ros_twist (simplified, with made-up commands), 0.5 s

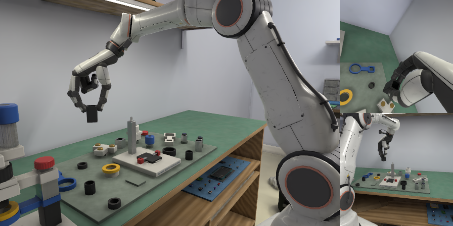R 686 221 212, 2 0 -100, 39 92 1, 28, tips 21 43 176, 33 91 178, 9 92 177, -14 60 80, -31 59 73. Base. Camera -117 462 359, 80 -56 -21, -57 -82 1

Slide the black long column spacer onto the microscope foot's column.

twist: {linear: {x: -0.043, y: -0.126, z: 0.036}, angular: {x: 0.00, y: 0.00, z: 0.71}}
gripper: {position: 0.013}
thumb: {thumb_x: 0.000, thumb_y: 0.000, thumb_z: 0.000}
index: {index_x: 0.000, index_y: 0.000, index_z: 0.000}
middle: {middle_x: 0.000, middle_y: 0.000, middle_z: 0.000}
ring: {ring_x: 0.000, ring_y: 0.003, ring_z: -0.001}
little: {little_x: 0.000, little_y: 0.000, little_z: 0.000}
cmd_vel: {linear: {x: 0.000, y: 0.000}, angular: {z: 0.000}}
